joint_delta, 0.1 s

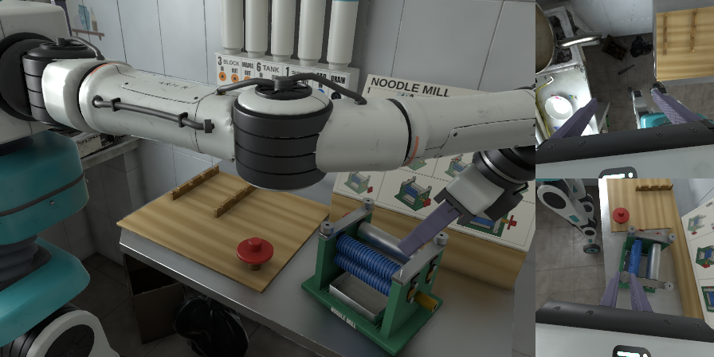R joints 85 96 -83 50 -67 104 -116, 268 -669 224, 12 42 -90, 96 -28 0, 22. L joints 132 55 -95 116 -54 105 -115, 331 230 406, 0 0 -100, 0 -100 0, 128. Torso joints 401. Base. Camera -250 -695 578, 77 42 -47, 49 -87 2

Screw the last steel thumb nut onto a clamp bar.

R488500483498518481490478 B500500500
